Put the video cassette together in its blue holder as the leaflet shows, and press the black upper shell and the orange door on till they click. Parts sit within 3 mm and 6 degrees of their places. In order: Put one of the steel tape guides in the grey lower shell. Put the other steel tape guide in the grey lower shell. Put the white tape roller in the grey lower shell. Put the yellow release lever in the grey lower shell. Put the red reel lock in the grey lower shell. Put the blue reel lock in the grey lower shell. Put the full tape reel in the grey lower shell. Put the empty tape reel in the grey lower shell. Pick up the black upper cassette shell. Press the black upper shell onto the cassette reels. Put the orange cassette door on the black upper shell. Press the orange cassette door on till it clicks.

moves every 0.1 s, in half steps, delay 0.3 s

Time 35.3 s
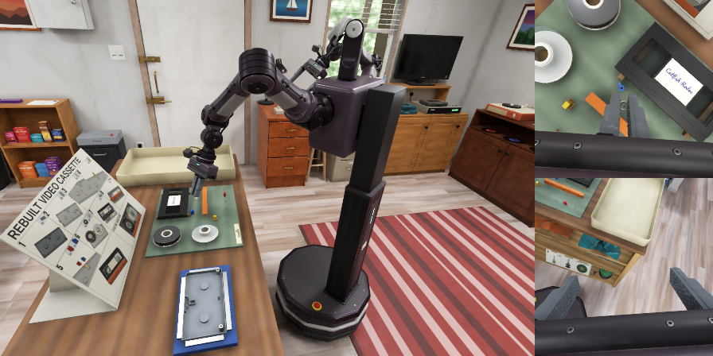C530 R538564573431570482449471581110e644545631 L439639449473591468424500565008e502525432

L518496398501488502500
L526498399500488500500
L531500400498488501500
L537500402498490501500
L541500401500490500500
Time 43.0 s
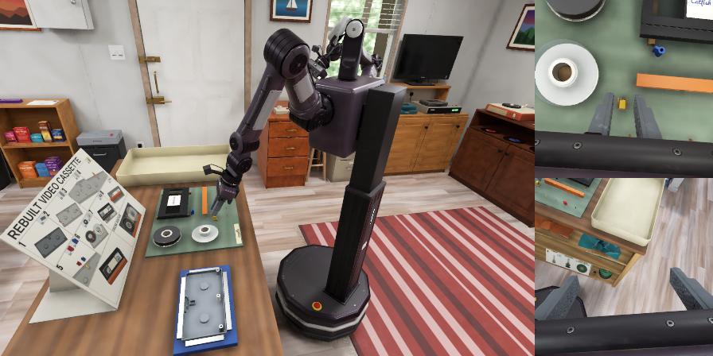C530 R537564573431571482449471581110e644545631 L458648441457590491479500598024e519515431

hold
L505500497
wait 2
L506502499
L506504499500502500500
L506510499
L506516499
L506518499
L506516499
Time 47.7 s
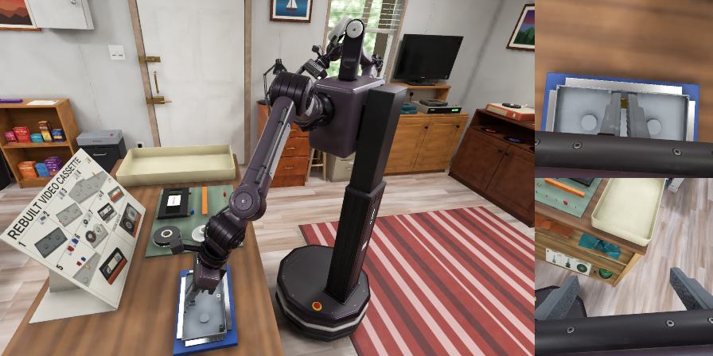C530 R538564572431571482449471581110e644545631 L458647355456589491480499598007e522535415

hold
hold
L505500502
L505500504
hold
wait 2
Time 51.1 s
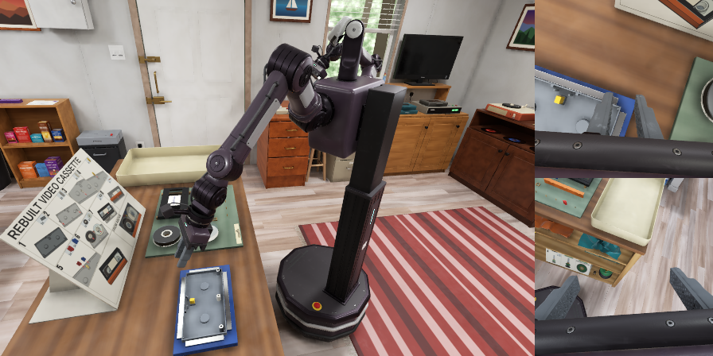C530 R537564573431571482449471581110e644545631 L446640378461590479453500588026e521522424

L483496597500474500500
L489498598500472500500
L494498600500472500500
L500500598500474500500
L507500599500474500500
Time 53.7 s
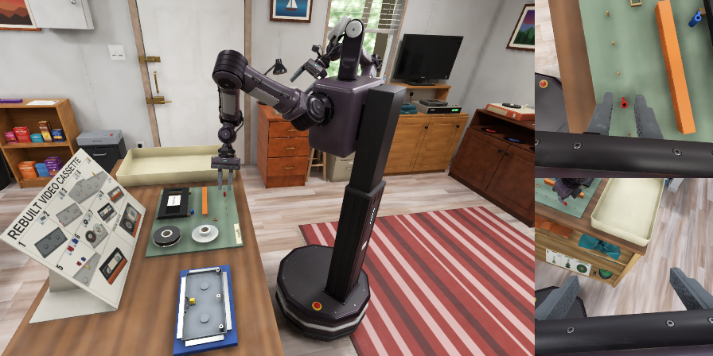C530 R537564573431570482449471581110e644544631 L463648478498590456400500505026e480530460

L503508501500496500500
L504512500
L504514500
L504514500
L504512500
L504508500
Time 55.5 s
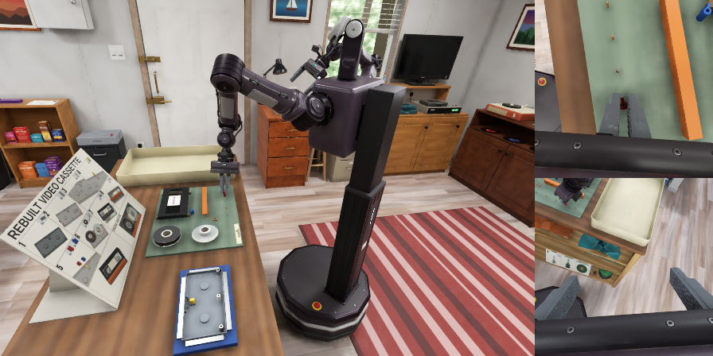C530 R537564573431570482449471581110e644544631 L462653478499590457400500503009e478533462

L502454435e534474458
L502464409e543466462
L502472398e542474460
L502480393
L502486393
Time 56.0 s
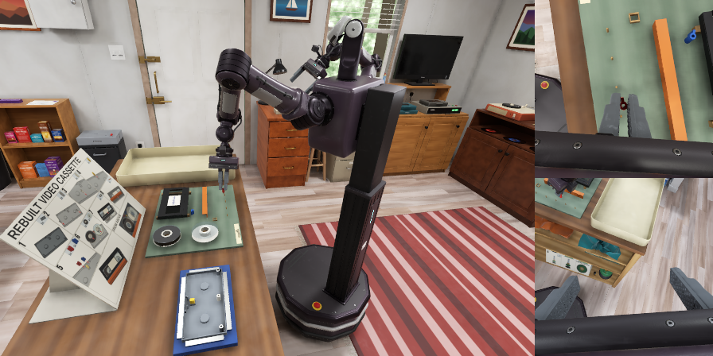C530 R537564573431570482449471581110e644545631 L462644471499590457400500503009e485527452

L502490393
L501492392
L501494392
L502496393
L502496393
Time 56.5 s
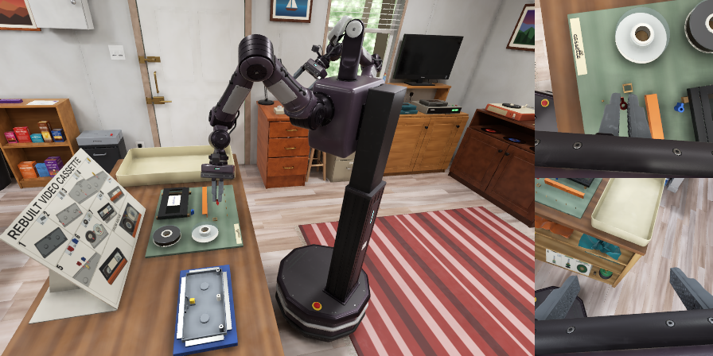C530 R537564573431570482449471581110e644545631 L461640443499590457400500503009e501518440

L502498393500502500500
L502498393
L500500394
L500500394
L502502393
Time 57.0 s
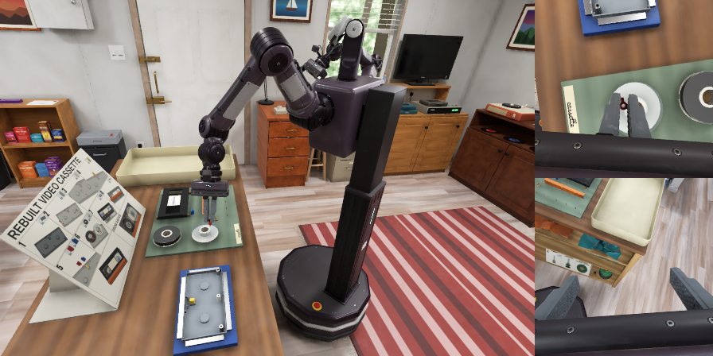C530 R537564573431570482449471581110e644545631 L460639413499590457400501503009e510515437

L502502393
L501502396
L501504396
L501506399
L502508409
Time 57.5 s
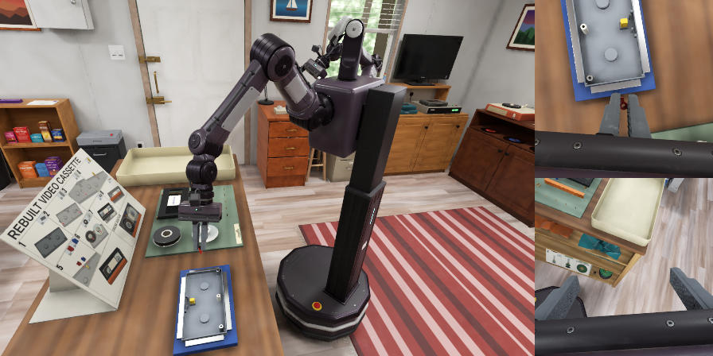C530 R537564573431570482449471581110e644545631 L458639383499590457400501503009e510518433

L503512420
L503514436
L503516452
L503518473
L503516489
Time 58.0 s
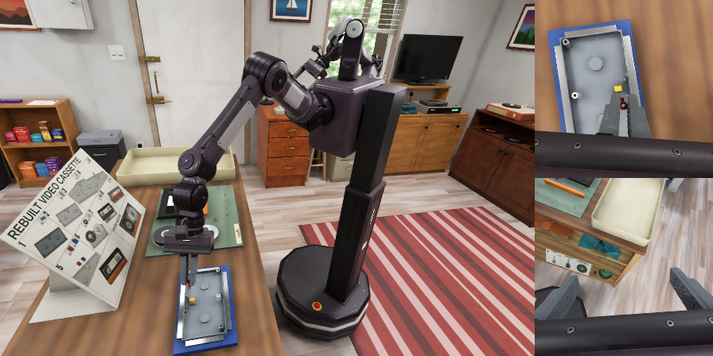C530 R537564573431570482449471581110e644545631 L458642357499590457400501503009e506528427

L502510499
hold
hold
L504500500
hold
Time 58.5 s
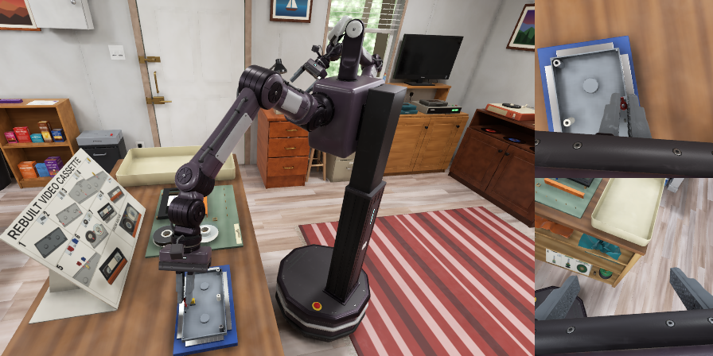C530 R537564573431570482449471581110e644545631 L457646350499590457400500503009e504534425

hold
L504502500498504501500
L504504500498506501500
L504504500
L503506501
L503506501
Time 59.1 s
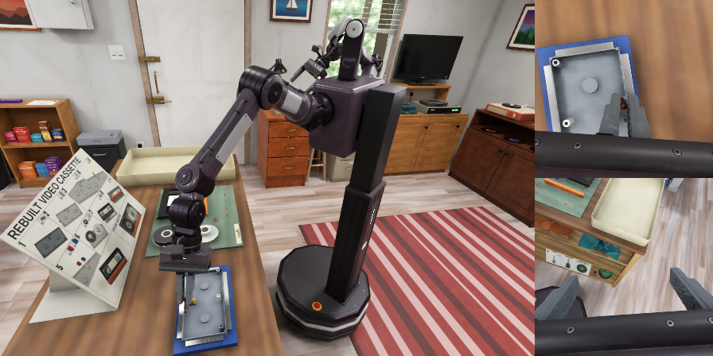C530 R537564573431570482449471581110e644545631 L457647350498590457400500504009e504534425

L503506501
hold
hold
hold
L504506500
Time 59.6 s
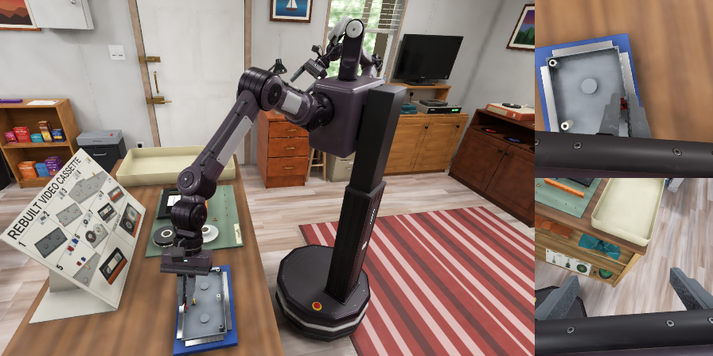C530 R537564573431570482449471581110e644545631 L457649350498590457400500506009e503535424

L504512500
L503512501
L503508501498500501510
L503502501498500501508
hold
L504498500
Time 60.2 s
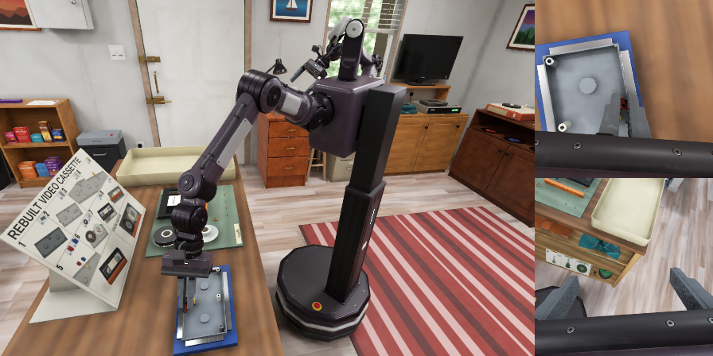C530 R537564573431570482449471581110e644545631 L457651350498590457400500506009e503536424

hold
hold
L503496501
L504482503502498499500
L503466510503494501500
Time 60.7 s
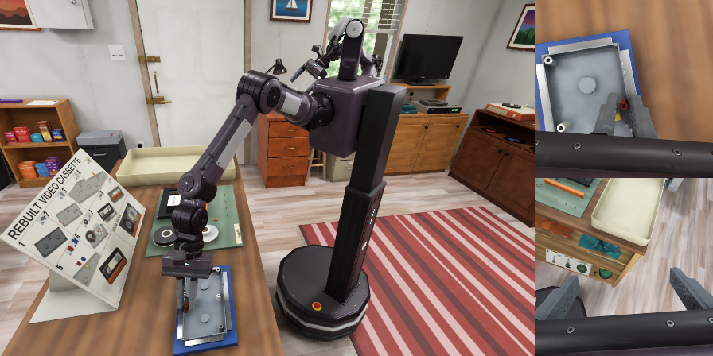C530 R537564573431570482449471581110e644545631 L457651350498590456400500505017e503537424

L498460533505484502500
L491460558509474500515
L487468576509468500500
L486478586510466501500
L485486588511464503500
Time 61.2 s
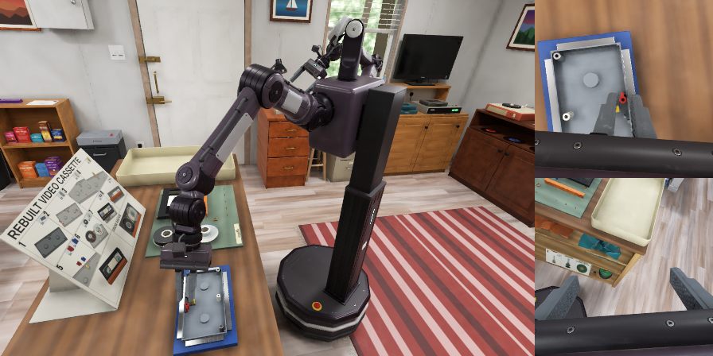C530 R537564573431570482449471581110e644545631 L457645353500591458400499499017e504532425

L485490588511464503500
L486492590511466503500
L485494591512466505500
L485496591510466506500
L485498591510466506500e465530503
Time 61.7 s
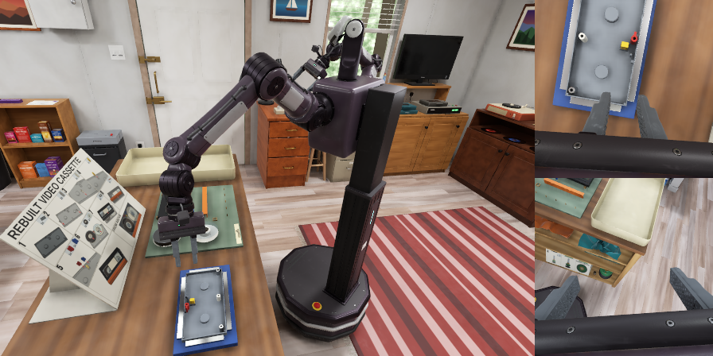C530 R537564573431571482449471581110e644545631 L453640376510595469406499467032e506528427

L485498591508466507500
L486500590508466507500
L486502590509466509500
L485502588508466509500
L485504588508466509500
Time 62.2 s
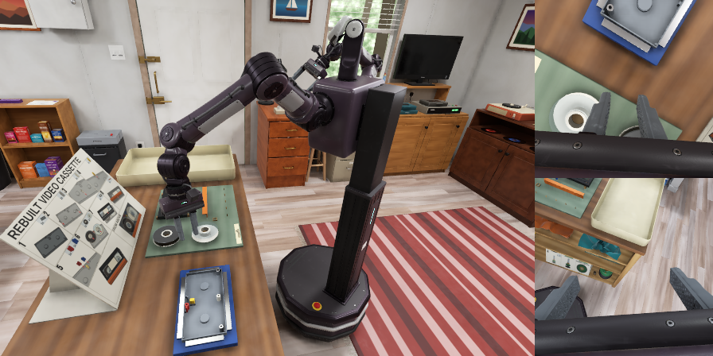C530 R537564573431570482449471581110e644545631 L448639401513598483422499437032e507528427

L486506590508466509500
L485508588506466510500
L486512586503468510500
L487516576503470510500
L491520565503474510500
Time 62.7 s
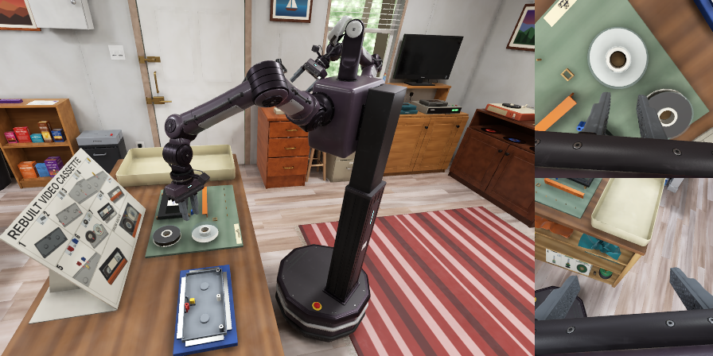C530 R537564573431570482449471581110e644545631 L443640426509599494447500415032e508533423

L495524549502478508500
L498526533501484506500
L500524516502490503500
L503518505502494503500
L503508498
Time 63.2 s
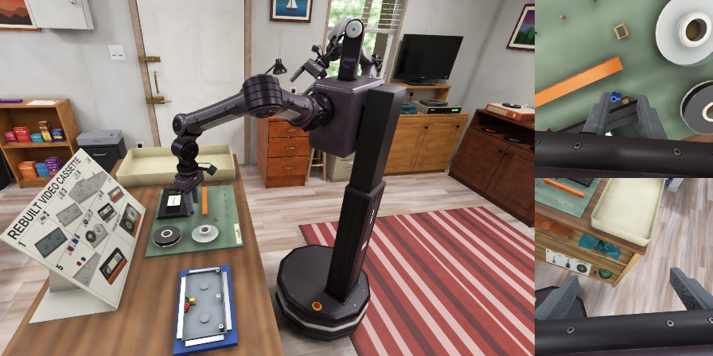C530 R537564573431570482449471581110e644545631 L439645444502600498470499404032e504540421

L503502498
hold
L504498500
L504498500
L502500499
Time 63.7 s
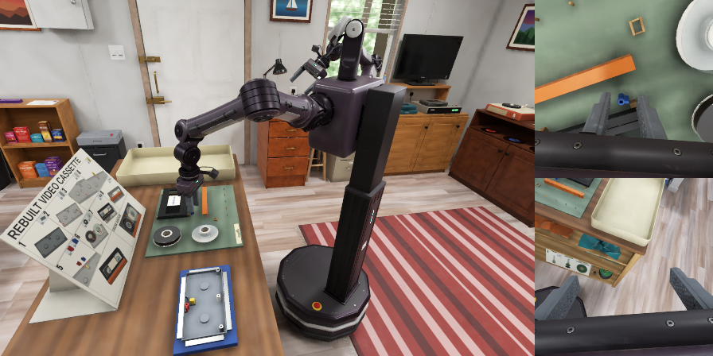C530 R537564573431570482449471581110e644545631 L439650447500600500478500402032e503542421

L500502500
L502504499
L504506500
L504510500
L504514500
L504512500
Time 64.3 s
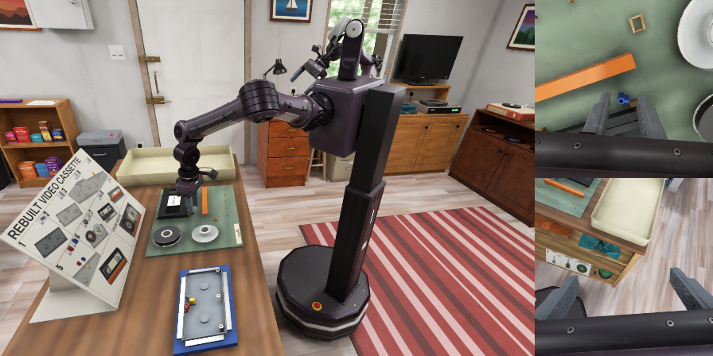C530 R537564573431570482449471581110e644545631 L438651447500600500478500402032e503542421

L504508500498502501468
hold
hold
hold
hold
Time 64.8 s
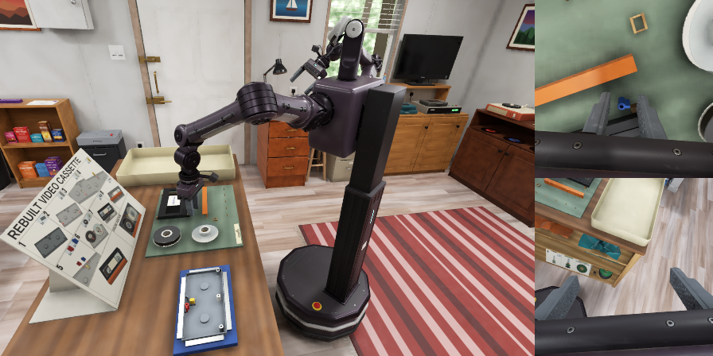C530 R537564573431570482449471581110e644545631 L438654448500600499477500403032e502544422

hold
L503496498
L503480498
L505460497500504500500
L509450483500522500500
L512450464500544500500
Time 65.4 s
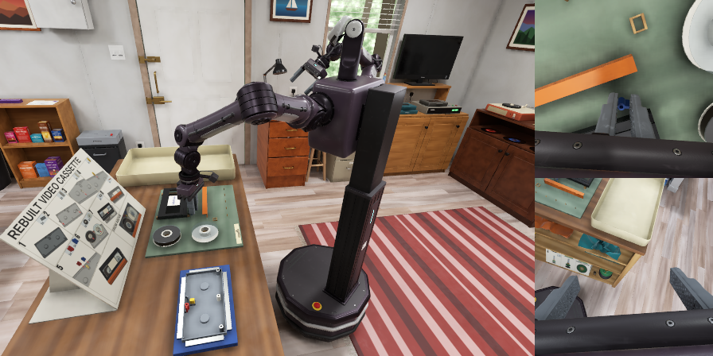C530 R537564573431570482449471581110e644545631 L438654447500600499477499403014e502543422

L513462445500556500500
L515474432500562500500
L518484426500564500500
L519488423499564503500
L519490423499564503500
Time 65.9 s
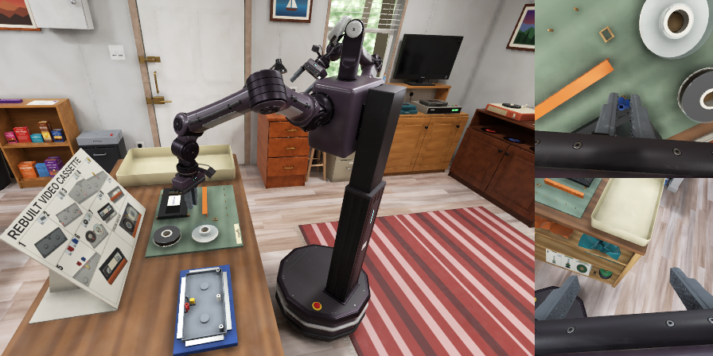C530 R538564573431570482449471581110e644545631 L440642440501600500451500413014e508535421

L520492425498564501500e472492520
L520494425498564501500
L519496423500564500500
L519496423500564500500
L520498425498564501500
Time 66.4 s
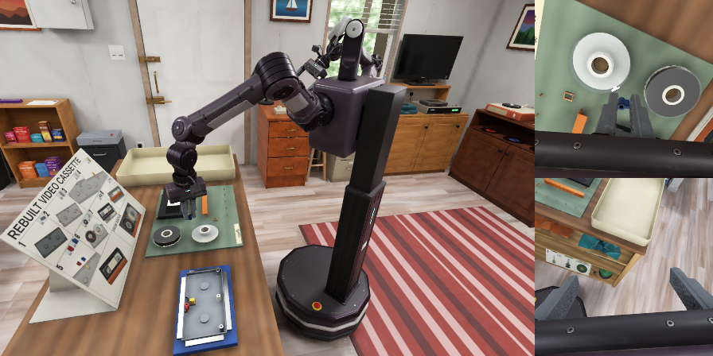C530 R537564573431570482449471581110e644545631 L443639419500600500410500456014e513526424

L520498425498564501500
L520498425498564501500
L518500426498564501500
L518502426500564500500
L520504425500564500500
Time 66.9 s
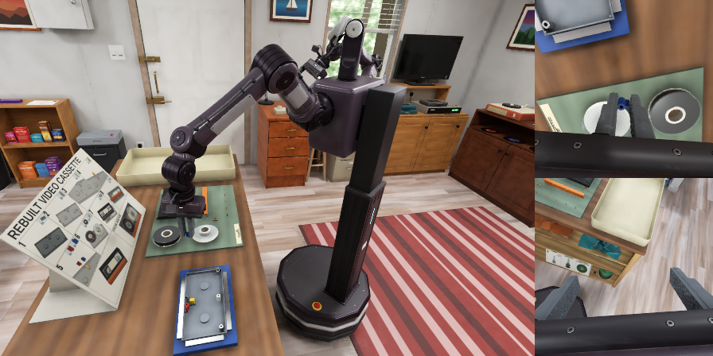C530 R537564573431570482449471581110e644545631 L447639398500600500401500515014e512523427

L520504425498562501500
L518504426498562501500
L519506427498562501500
L517510436500556500500
L514512444500550500500
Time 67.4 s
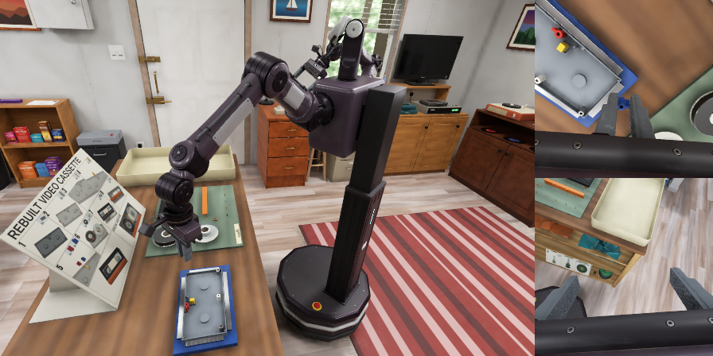C530 R537564573431570482449471581110e644545631 L451640377500600500427500569014e507527427

L512516456498542501500
L510518469498532501500
L507518484498520501500
L506516494498510501500
L504510500
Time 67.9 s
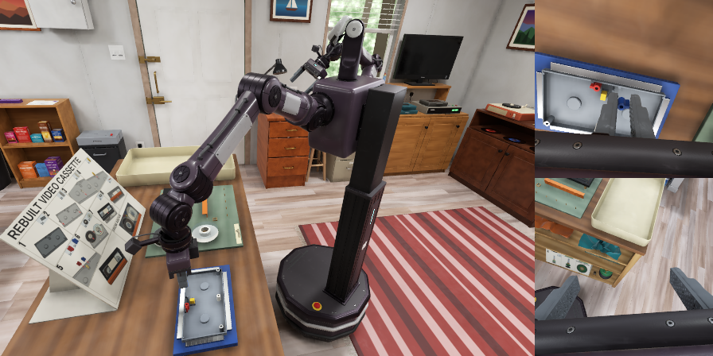C530 R537564572431570482449471581110e644545631 L454643360500600500470500595014e503538423

L505504502
L505502502500500500500
hold
hold
L506504503502502499500
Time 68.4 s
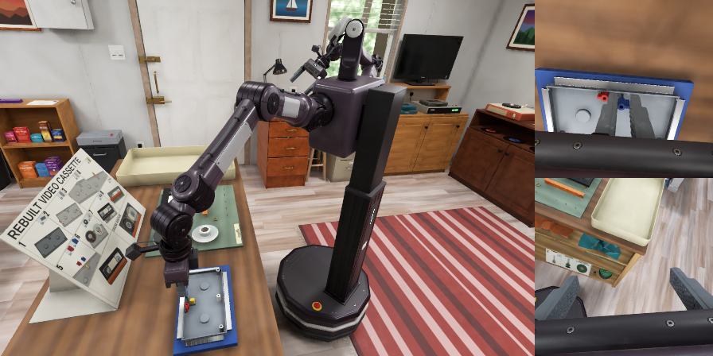C530 R537564573431570482449471581110e644545631 L454646357499600499479500598014e502542422

L506508503
L504510503
L504508503
L505506502
L505506502
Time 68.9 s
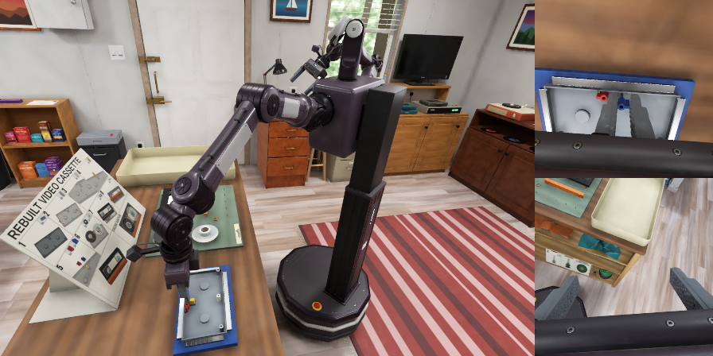C530 R537564573431570482449471581110e644545631 L455648358500600501480500598014e502543422

hold
hold
hold
L505504502
L505510502
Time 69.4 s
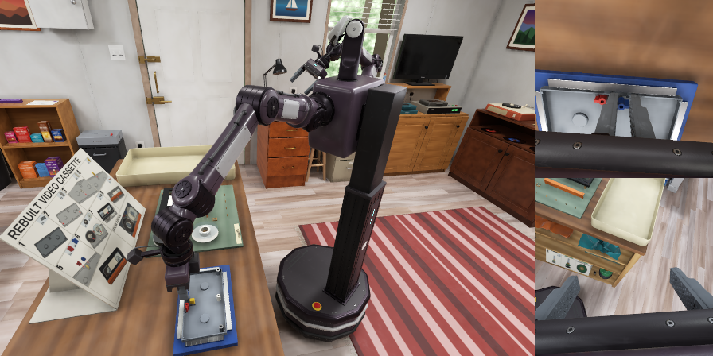C530 R537564573431570482449471581110e644545631 L454650358500600500480500598014e502544421

L505512502
L505510502500500500510
L505504502500500500506
hold
hold
hold
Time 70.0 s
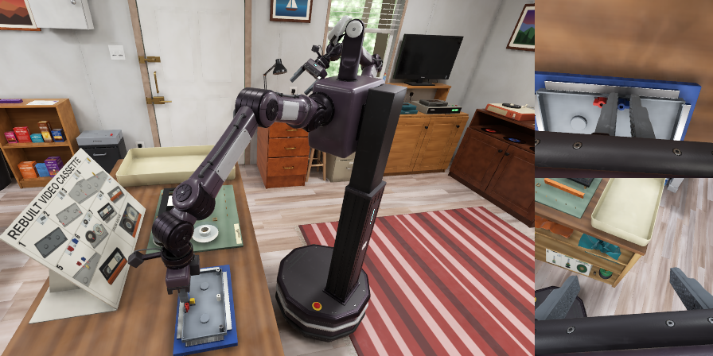C530 R537564573431570482449471581110e644545631 L455652358500600501480499598014e501546421

hold
L504496503
L502482503498500501500
L501468506497498504540
L490460526497496511540
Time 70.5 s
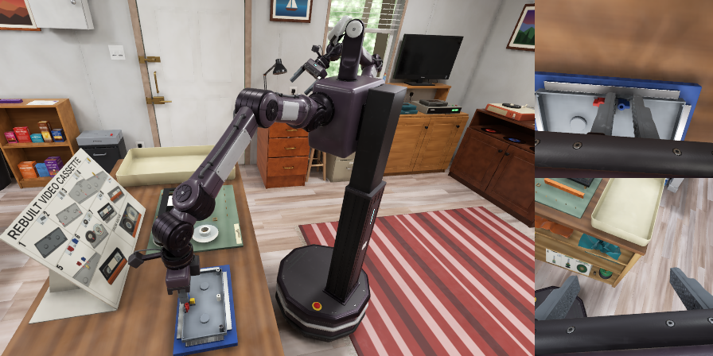C530 R537564573431570482449471581110e644545631 L455652358500600501480499598020e501546421

L475458553497494515540
L463468573496492518540
L457480583496490521540
L454490585494492522540
L454494585493492520540
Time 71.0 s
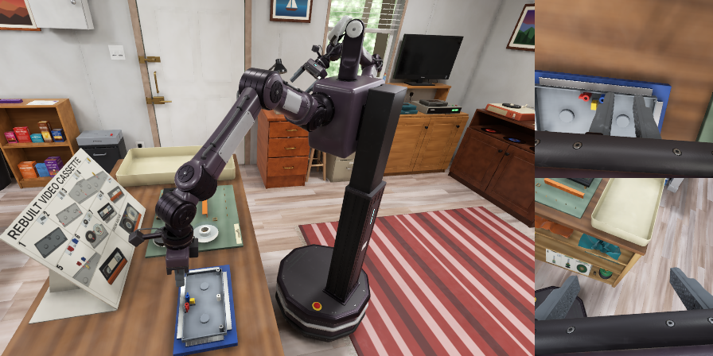C530 R538564573431570482449471581110e644545631 L450643366491600498476500597030e504535424

L454498585495492519538
L454500585496492521500
L456502584494492522500
L458502581493492520500
L463504573494492517500
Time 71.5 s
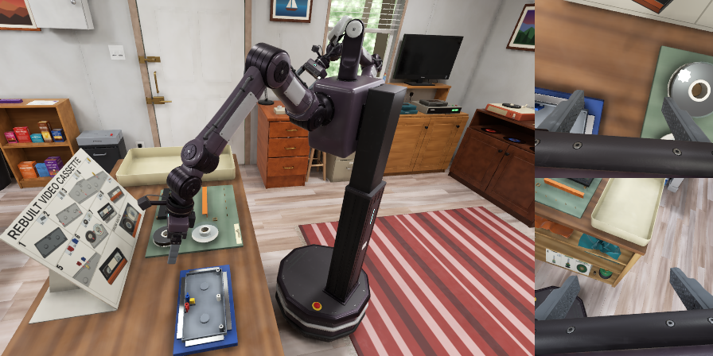C530 R537564573431571482449471581110e644545631 L437641390472596491468499595102e508522431

L469508563494494515500
L478516547495496512500
L485520531496496509500
L495520516
L501518506
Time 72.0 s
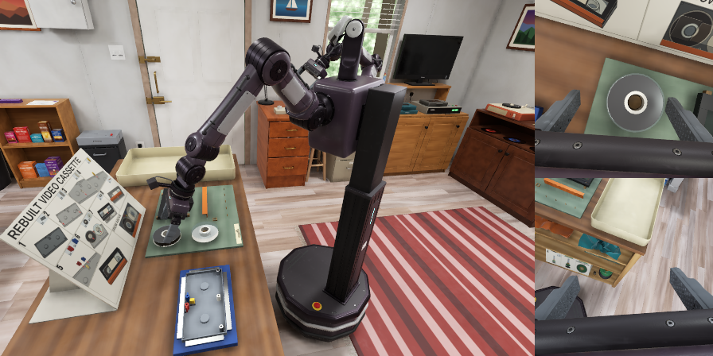C530 R537564573431570482449471581110e644545631 L426643410458589483461499592104e508520433

hold
L504502500
hold
hold
hold
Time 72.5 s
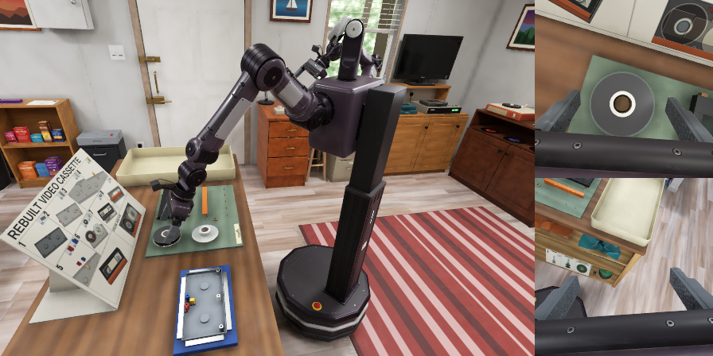C530 R537564573431570482449471581110e644545631 L424647413456588482460499591104e505523432

hold
L502498499
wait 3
L504510500498500501500
L504518500496500500500
L504516500
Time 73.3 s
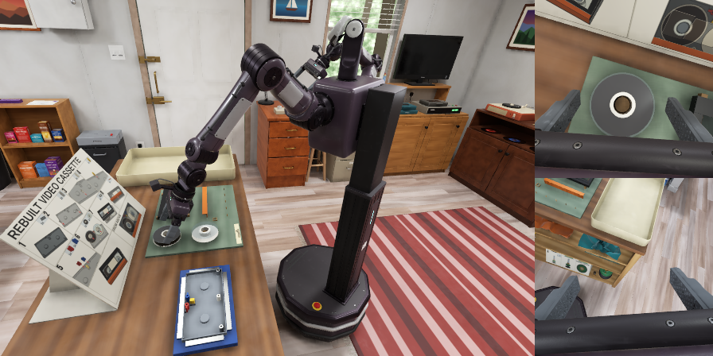C530 R537564573431570482449471581110e644545631 L424647413456588482460499591104e505523432

L504510500
L504504500
hold
L504498500498502501460
L503498501498502501460
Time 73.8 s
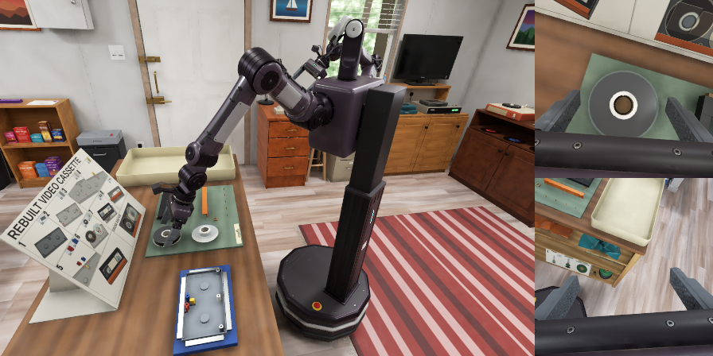C530 R537564573431570482449471581110e644545631 L424650413456588480459500591104e503525432

L503500501500500500460
hold
hold
L504498500500500500460
L504498500500500500490
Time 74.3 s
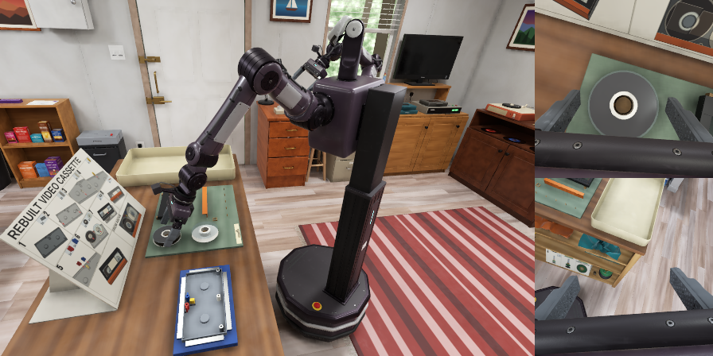C530 R537564573431570482449471581110e644545631 L424651413456587480459501591097e503526432

L504498500500502500490
L504496500498502501490
L504480500
L509462495
L525456470
L542458444
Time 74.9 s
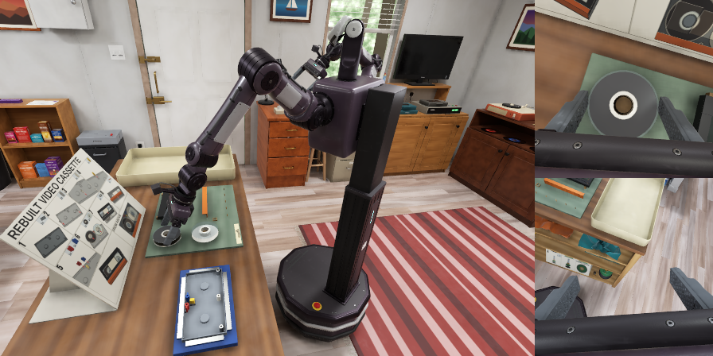C530 R537564573431570482449471581110e644545631 L424650413456587480460500591085e503525432

L554470424
L560482414
L560490411e494516490
L561494413500500500500
L561496413
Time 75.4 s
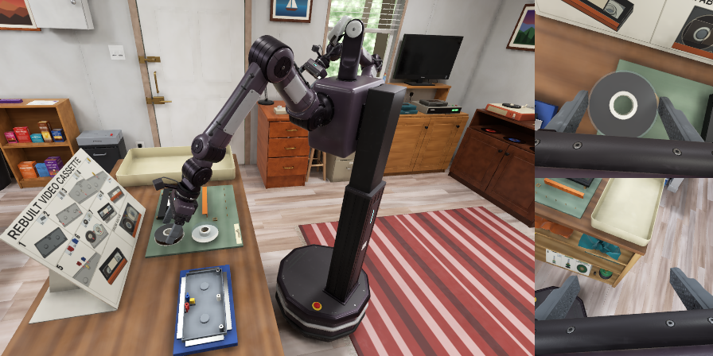C530 R538564573431570482449471581110e644545631 L431641402456587480460501591085e510518433

L564496414
L564500414
L563502412
L561504413
L560506416
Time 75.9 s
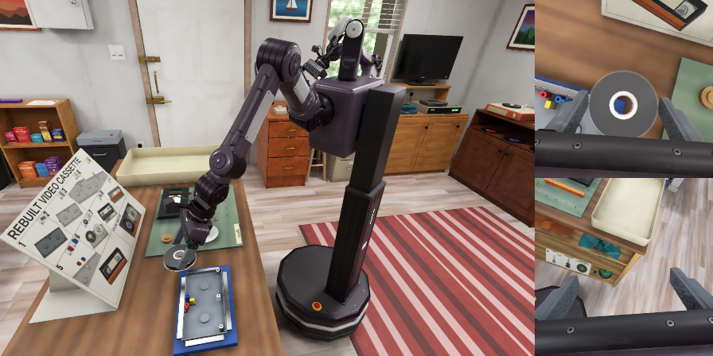C530 R537564573431571482449471581110e644545631 L447639377455587480460500591085e515519429

L555508423
L548510434
L538514449
L530518463
L518520479
